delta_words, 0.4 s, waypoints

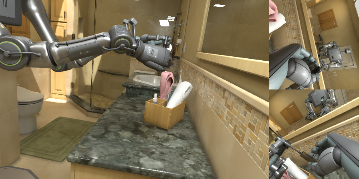R 121 69 806, 28 44 86, 95 1 -31, 12, tips 19 40 148, 29 70 149, 8 70 149, -12 51 66, -26 50 60. L 130 -31 863, 67 -20 -72, -74 -32 -59, 14, tips 18 -39 147, 28 -71 149, 7 -71 149, -12 -51 67, -26 -49 61. Camera 453, 2 23 97, 99 -10 0

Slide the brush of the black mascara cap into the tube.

R right 0 close 12t503524491i497488496m499491496r500500499l501500500 L left 2 down 12 near 5 tipaway 0 close 14t502485495i499509497m500507497r500500500l501501500
